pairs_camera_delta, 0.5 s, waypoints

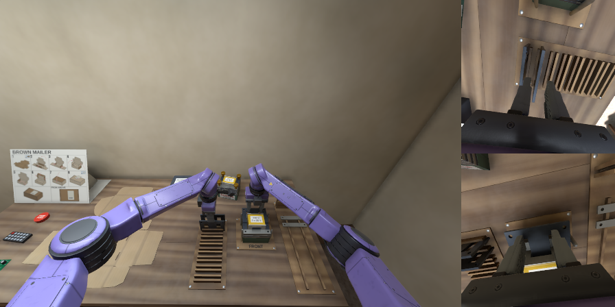R 112 258 735, 0 83 55, 100 1 -1, 46. L -83 271 685, 0 83 56, -1 56 -83, 26. Base. Camera 1565, 0 -83 -56

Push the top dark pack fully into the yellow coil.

R: position x=-1 y=-1 z=+32 rotation rx=+0.1 ry=+0.0 rz=+0.0 | L: position x=+0 y=+0 z=+1 | base forward=+0 left=+0 turn_left=+0.0
